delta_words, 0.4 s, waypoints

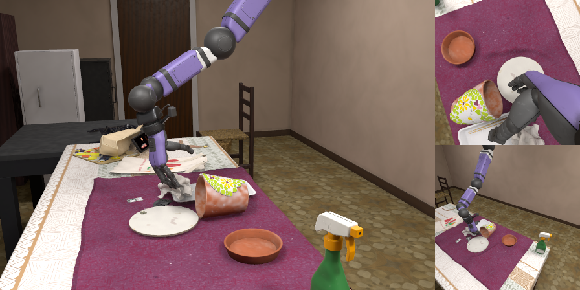R -106 377 1172, 67 62 42, -35 75 -56, 93, tips 15 -10 122, 21 103 119, 4 105 123, -13 105 119, -28 102 98. Base. Camera 536, 0 25 97, 100 1 0

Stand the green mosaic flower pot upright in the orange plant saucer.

R right 33 down 6 away 7 tipnear 1 cw 1 tipright 6 B500500500
